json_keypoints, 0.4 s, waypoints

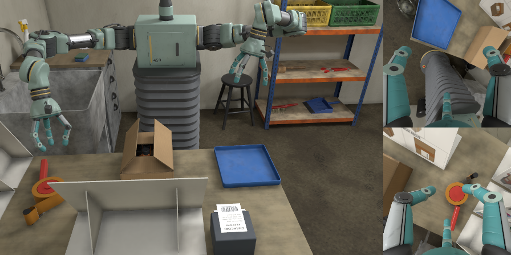R 670 -346 1073, 38 19 -90, 7 -98 -18, 87, tips 0 -34 147, 36 21 147, -67 39 147. L 413 309 1193, 17 -24 -96, 83 -49 27, 142, tips 0 82 146, 71 -41 146, -71 -41 146. Base. Camera 1577 85 1695, -85 2 -53, 2 100 0
{"right": {"points": [624.5, -368.8, 1181.4, 666.6, -293.3, 1082.4, 673.7, -398.2, 1063.2], "thumb": [0.0, -34.3, 147.0], "index": [36.4, 21.1, 146.9], "middle": [-67.5, 39.0, 146.9]}, "left": {"points": [393.4, 337.9, 1307.9, 480.9, 269.7, 1214.8, 346.1, 348.7, 1171.5], "thumb": [0.0, 82.3, 146.4], "index": [71.0, -40.8, 146.2], "middle": [-70.7, -41.3, 146.1]}, "base": [0.0, 0.0, 0.000]}

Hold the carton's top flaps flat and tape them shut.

{"right": {"points": [620.3, -383.5, 1160.7, 653.0, -314.2, 1054.1, 660.3, -419.9, 1041.1], "thumb": [0.0, -33.9, 146.9], "index": [36.2, 21.2, 147.0], "middle": [-67.3, 39.1, 147.0]}, "left": {"points": [393.8, 337.7, 1307.5, 481.4, 269.6, 1214.5, 346.6, 348.5, 1171.1], "thumb": [0.0, 81.5, 146.3], "index": [71.5, -40.7, 146.0], "middle": [-70.6, -41.4, 146.2]}, "base": [0.1, 0.0, 0.000]}
